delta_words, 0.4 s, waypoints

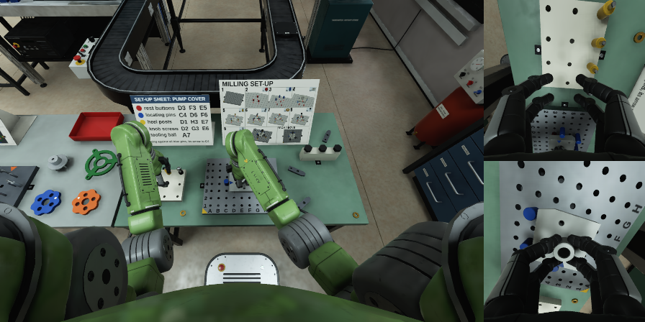R -3 740 339, 0 100 -1, 33 -1 -94, 8, tips 20 -11 145, 18 12 146, -18 9 145, -18 -10 146. L -304 694 329, 0 100 0, -6 1 100, 34, tips 18 25 147, 18 -26 147, -18 -25 146, -18 25 147. Base. Head 0 60. Camera 814, 0 87 50, 100 0 0

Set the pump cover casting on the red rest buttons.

R left 3 down 2 away 3 tipaway 0 close 8t499513494i500478489m500481491r500521489 L right 0 close 1t500500500i500500500m500501500r500499500 B500500500 E500500
